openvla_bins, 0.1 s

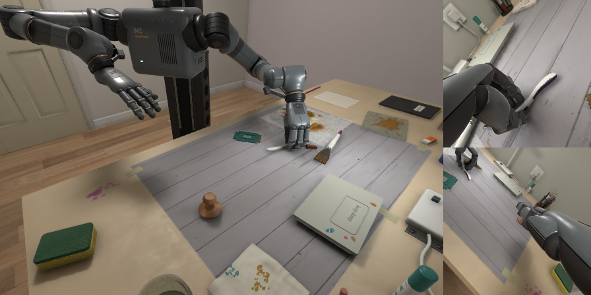R -255 -99 648, 10 86 50, 80 23 -55, 28, tips 58 103 74, 33 142 96, 6 153 101, -22 144 97. L 234 -17 764, -1 82 57, -11 -57 82, 13, tips 17 -34 122, 25 -62 124, 6 -64 124, -14 -62 121. Camera 1187, 0 -82 -57

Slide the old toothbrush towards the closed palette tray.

128 128 128 128 128 128 75 128 128 128 128 128 128 128 128 128 128 128 128 128 128 128 128 128 128 28 127 133 129 128 126 129 128 128 128 128 128 128
